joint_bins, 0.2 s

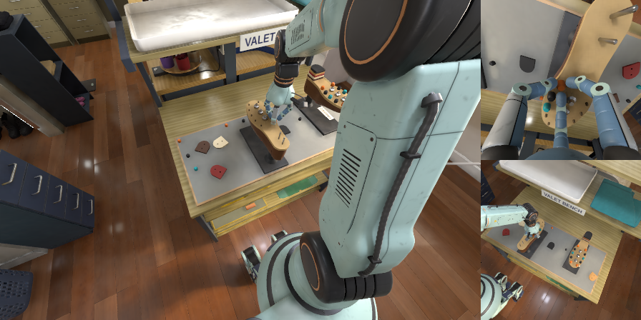R joints 18 14 103 3 56 -96, 430 -144 190, 0 -1 -100, 23 97 -1, 19, tips 0 -15 147, 15 9 147, -17 10 146. Torso joints 266. Base. Camera 37 181 661, 49 -22 -84, -41 -91 0

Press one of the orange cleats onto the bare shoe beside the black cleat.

128 125 126 128 132 128 42 128 127 128 127 127 128 130 126 129 128 128 128 128
